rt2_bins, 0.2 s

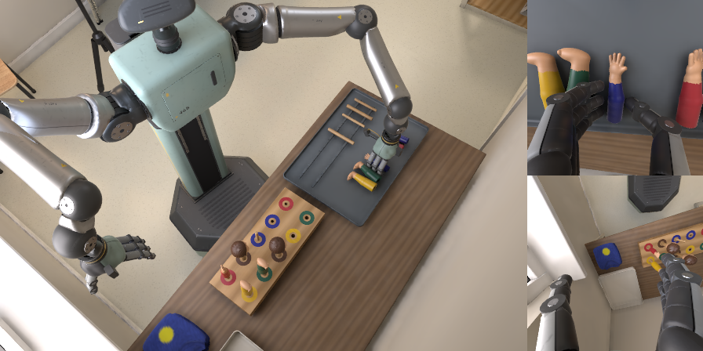R 431 -440 463, 0 0 -100, 0 100 0, 126, tips 0 -75 145, 23 74 147, 0 74 147, -23 74 147. L 539 437 25, 6 -10 -99, -9 99 -11, 31, tips 0 25 145, 23 -24 146, 0 -24 146, -23 -24 147. Base. Camera 881 -292 1454, -37 24 -90, 64 76 -6

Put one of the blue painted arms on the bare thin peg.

0 128 128 128 128 128 128 0 128 128 128 128 128 128 128 128 128 128 128 128 128 128 127 128 128 128 191 128 128 128 128 128 128 128 128 128 128 128 128 128 128 128
